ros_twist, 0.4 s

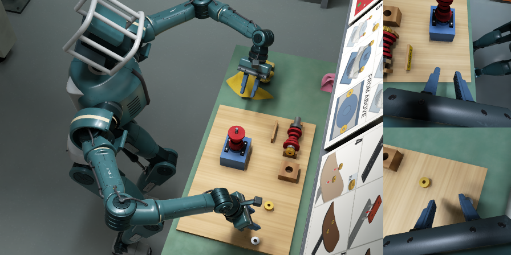R 569 -343 938, 49 20 -85, 38 -93 0, 50. L 502 138 1003, -17 -52 -84, -95 32 0, 31. Base. Camera 558 -1147 2521, -13 58 -80, 99 16 -4

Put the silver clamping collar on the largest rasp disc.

right_twist: {linear: {x: 0.036, y: -0.096, z: -0.053}, angular: {x: 0.00, y: 0.00, z: 0.00}}
right_gripper: {position: 0.050}
left_twist: {linear: {x: 0.000, y: 0.000, z: 0.000}, angular: {x: 0.00, y: 0.00, z: 0.00}}
left_gripper: {position: 0.031}
cmd_vel: {linear: {x: 0.000, y: 0.000}, angular: {z: 0.000}}
